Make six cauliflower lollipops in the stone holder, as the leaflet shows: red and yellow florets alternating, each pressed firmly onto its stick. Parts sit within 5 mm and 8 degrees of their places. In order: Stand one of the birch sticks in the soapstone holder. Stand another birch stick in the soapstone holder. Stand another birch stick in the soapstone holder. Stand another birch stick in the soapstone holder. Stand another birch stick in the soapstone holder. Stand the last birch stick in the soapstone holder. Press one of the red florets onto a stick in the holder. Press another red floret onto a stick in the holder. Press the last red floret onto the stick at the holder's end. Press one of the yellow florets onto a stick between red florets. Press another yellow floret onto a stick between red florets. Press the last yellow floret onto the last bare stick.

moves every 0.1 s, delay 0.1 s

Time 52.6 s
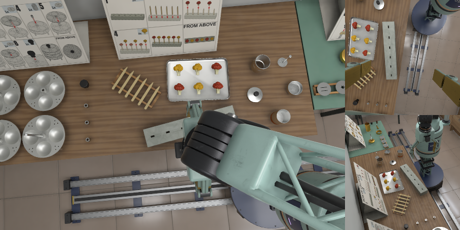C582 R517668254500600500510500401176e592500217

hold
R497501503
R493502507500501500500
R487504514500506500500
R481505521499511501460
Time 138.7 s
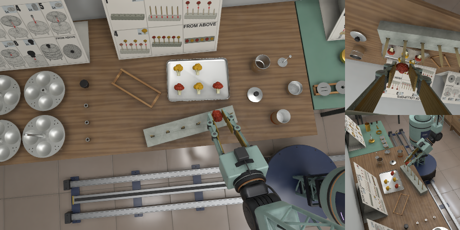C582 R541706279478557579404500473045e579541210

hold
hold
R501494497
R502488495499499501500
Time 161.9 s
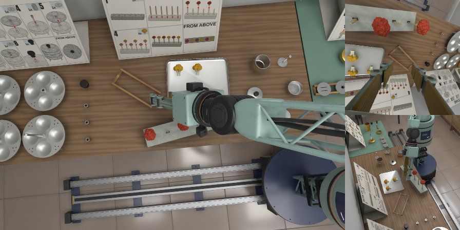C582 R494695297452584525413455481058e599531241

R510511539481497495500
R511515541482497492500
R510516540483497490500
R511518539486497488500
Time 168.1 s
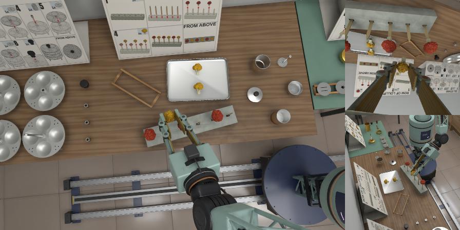C582 R499693275470559574405488471038e581539207

R494515476510502494500
R495515484506501496500
R496512493
R497507499500499500500
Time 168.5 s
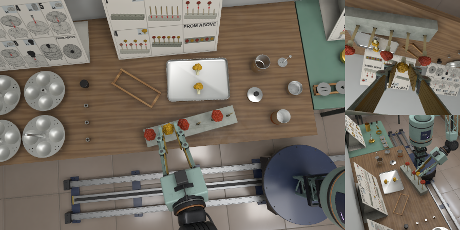C582 R498698266478550584404502474038e570551195

hold
hold
R500500500
hold
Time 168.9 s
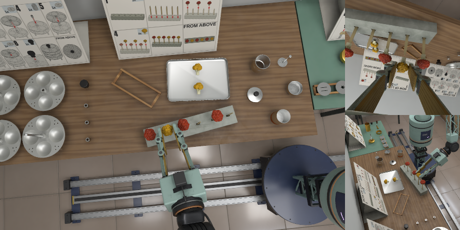C582 R497700265477550584404502473038e569552195

R499504500
R498508500
R498510501
R500510500
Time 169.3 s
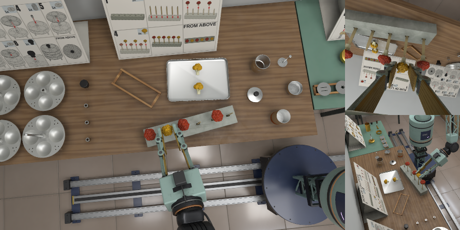C582 R497702265477550584404502473038e568554195

R501510500
R500508499
R500504500
R500502500
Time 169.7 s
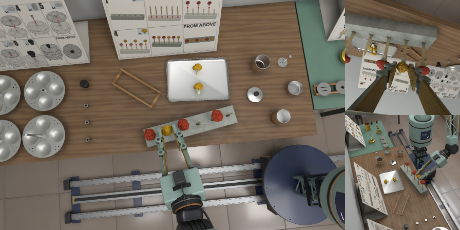C582 R497706265477550584404502473038e566557195

hold
hold
R500499500
R500497500
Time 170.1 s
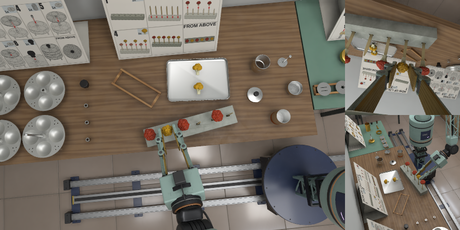C582 R497706265477549584404502473038e566557195

R500496500
R499496500
hold
hold
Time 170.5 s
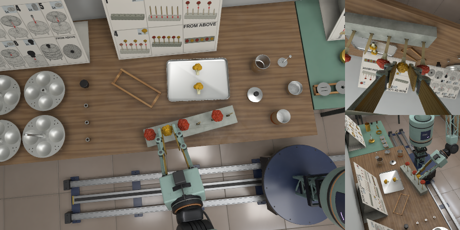C582 R497705265477550584404502473038e567556195

hold
R500501499501500501500
R501503498
R500503498502500501500
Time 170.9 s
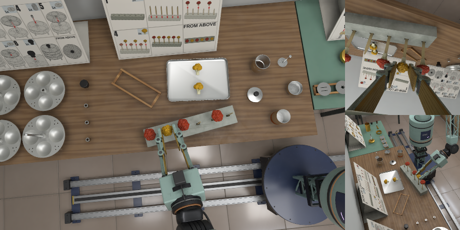C582 R497705265477549584404502473038e566556195

R500503498502500501510
R500502499501500500506
hold
hold
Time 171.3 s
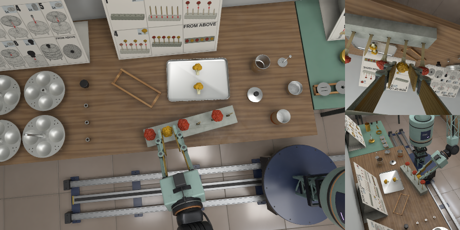C582 R497706265477548585404502473044e565558194

R500500500
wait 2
R501494497
R503488495500499501500
R507478498498498503500
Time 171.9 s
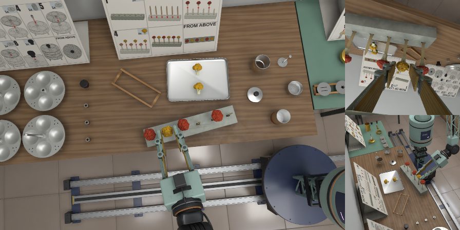C582 R497704264477548585404502473044e566557193

R510473506494498505500
R513478516489497506500
R513489522484497506514
R513497524482497506500
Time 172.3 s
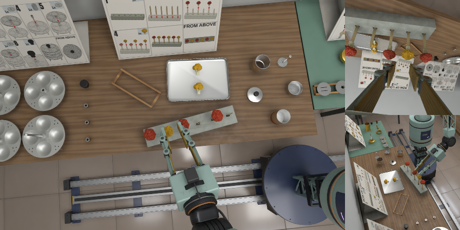C582 R502695268470554578405491469044e576544198

R512500523481497506500
R511502522481497505500
R511503522480498505500
R512503522480499504500
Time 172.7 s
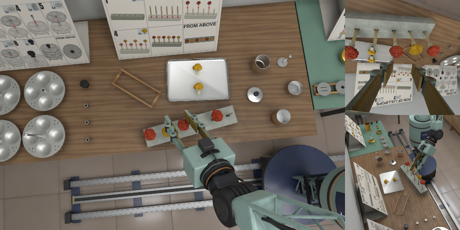C582 R507695277462569561408475471058e589532214

R513504523480499503500
R512506523479499503500
R512506524479499502500
R513507526479500500500
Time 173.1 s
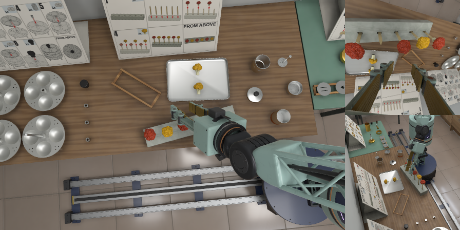C582 R512697287458581540409463479058e601526230

R512508526480500498500
R512510526480499496500
R512511527481499495500
R513513528482499492500
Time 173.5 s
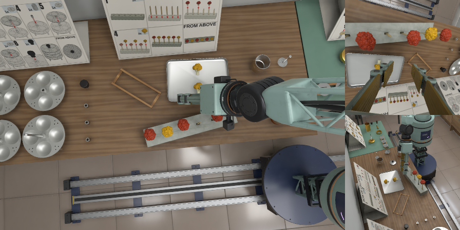C582 R517701297461591516408462490058e607527248

R512515527483498490500
R512518525486498487500
R512519524488498486500
R511520522491498485500
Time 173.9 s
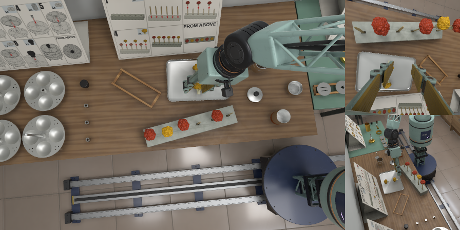C582 R523708308477597493403476495058e606536264

R509523519494498485500
R507525514496498487500
R505525511498499490500
R503519506499500494500
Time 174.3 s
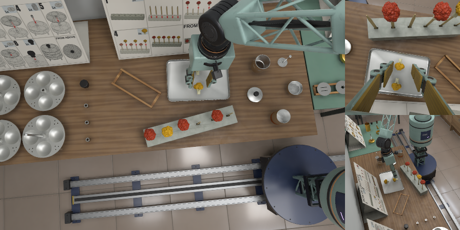C582 R527717316497599483400496493058e598551276

R500513502
hold
R499502500501500500500
hold
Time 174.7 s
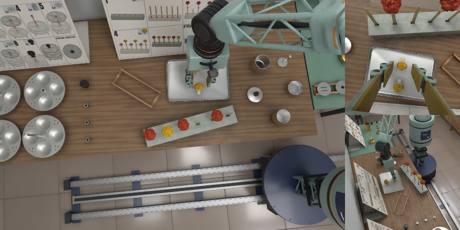C582 R527722317501598482400499494058e594558279

hold
R501506500
R501513501500501500500
R500523501500502500500
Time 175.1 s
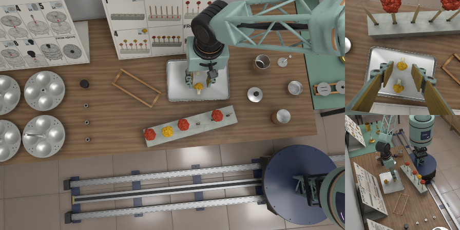C582 R527723317501598483400500494058e594558278

R500526501500502500500
R500521500
R501513500
hold
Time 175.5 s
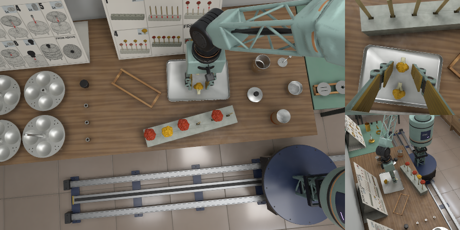C582 R527733317501598482400500496058e591564281

hold
R500499500
R500500500500500500476
hold
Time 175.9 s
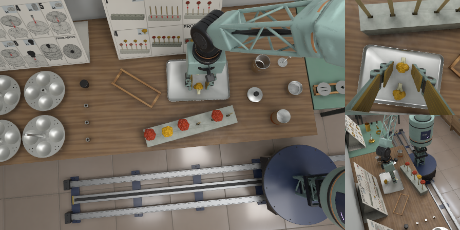C582 R528734317501598483400500496058e591565281

hold
hold
hold
hold
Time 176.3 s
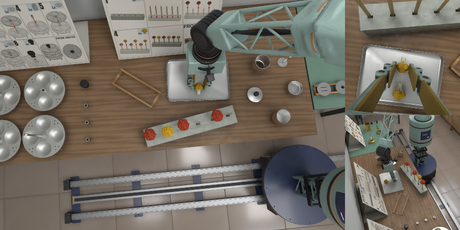C582 R528734317501598482400500496039e591565282

hold
hold
R500493500501500501500
R500485500501500502500
R500472498503502506500
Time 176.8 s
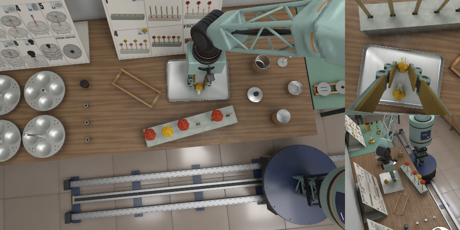C582 R527733317500599483400499496038e591564281

R499465497504503510500
R500463493507503513500
R499468492509504515500
R499472488511505514500
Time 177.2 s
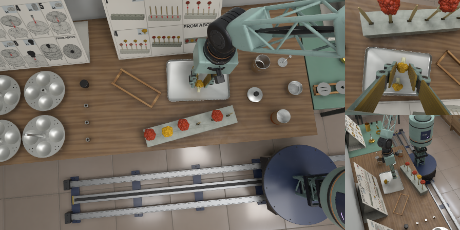C582 R527719316486599490401486499038e600548275

R499472487513504513500
R499474484515503510500
R500476483516503508500
R499479480517502505500
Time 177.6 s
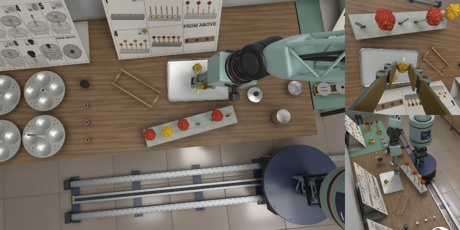C582 R527708310467594510406466500038e610532261

R500482478518501503500
R501486476519501501500
R502488476520501500500
R503490475520500497500
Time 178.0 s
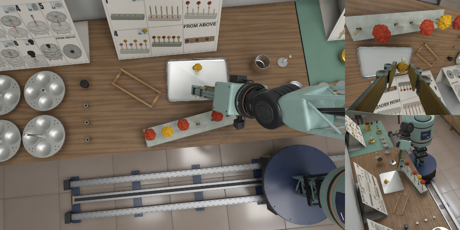C582 R526698302460585534408460492038e610523244

R500492475520500496500
R498495475520500494500
R498496476520500493500
R498498476519501493500
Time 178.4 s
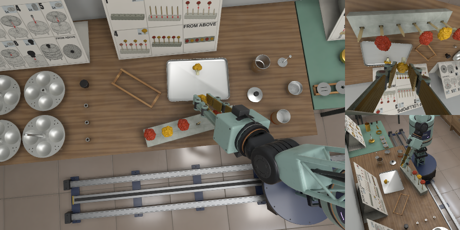C582 R527694291464574557407469481038e603523228

R498500476519501493500
R496504476518500492500
R496507477517501491500
R497512479514501492500
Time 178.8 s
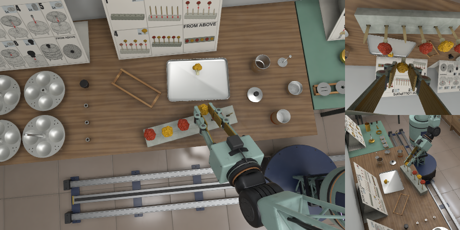C582 R528693282471560574405485474038e591531213

R497516481511500493500
R497516488507499495500
R497514494
R498508498
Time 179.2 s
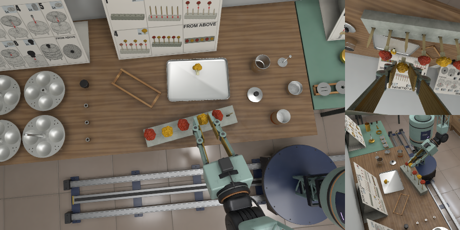C582 R528698274477550584404500473038e578542202

hold
hold
hold
R499505500
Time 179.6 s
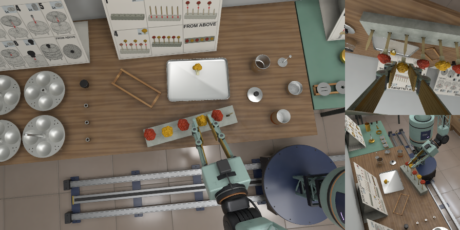C582 R527700274476550584404500473038e576544202

R499509500
R499511500
R500510500
R500509500
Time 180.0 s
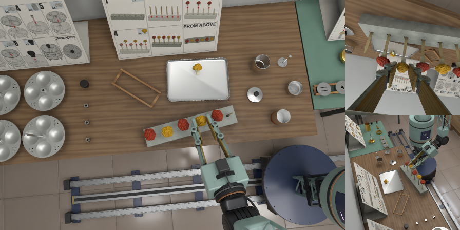C582 R527703274477550584404500473038e574546202

R500508500
hold
hold
R500502500
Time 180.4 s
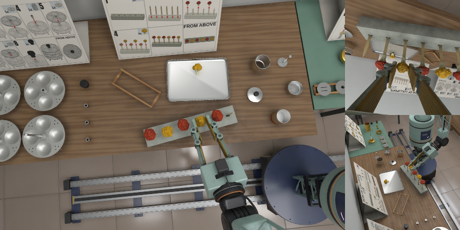C582 R527706274476549584404500473038e572549202

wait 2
R500500501
R500498501
R500496500
R500496500
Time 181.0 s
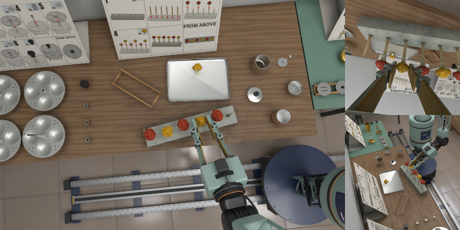C582 R527706274477550584404500473038e572548202

R500497500
hold
hold
hold
R500502499501500500500
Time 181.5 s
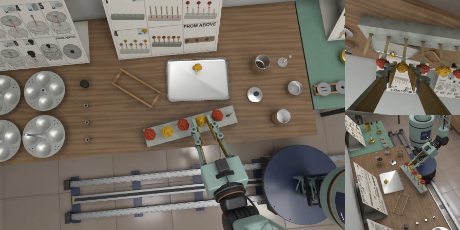C582 R527704274477550583404500473038e573547202

R500503498502500500500
R500504498502500501500
R500503498502500501510
R500501499501500500506
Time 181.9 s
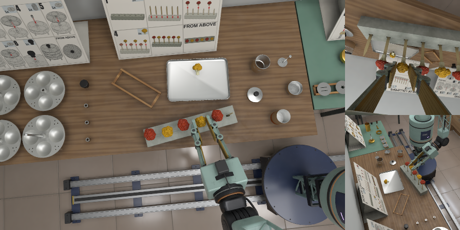C582 R527706273476548584404500473038e572549201

hold
hold
hold
hold
R501495497500500501500
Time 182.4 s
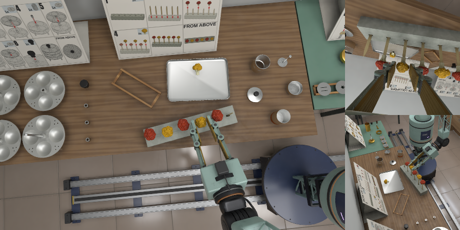C582 R527706273476547585404501473044e571550200

R502488495500499501500
R503478499497499503500
R502473508494500506500
R502479518489501507500
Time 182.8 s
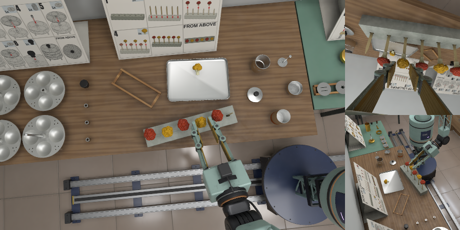C582 R528701272474548584404498472044e575545200

R500490524485501508514
R499496527482501508500
R499499525481500507500
R499500525481500507500
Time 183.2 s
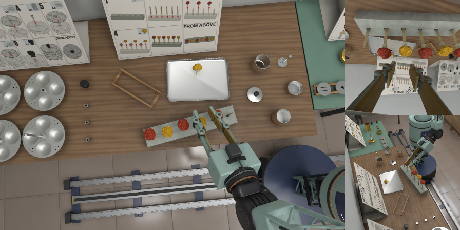C582 R528695281470560574405482476049e589532213

R499501526481500507500
R500502526480500506500
R500503527480499505500
R499504529480499504500
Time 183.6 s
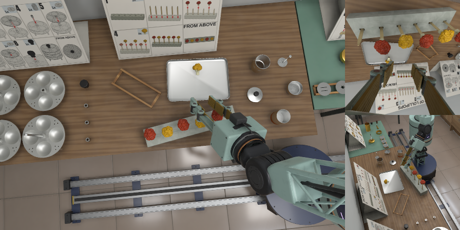C582 R527696292465574557407468485058e602525228

R499505530480499503500
R499506531480499502500
R498508533480498500500
R498509534480498498500
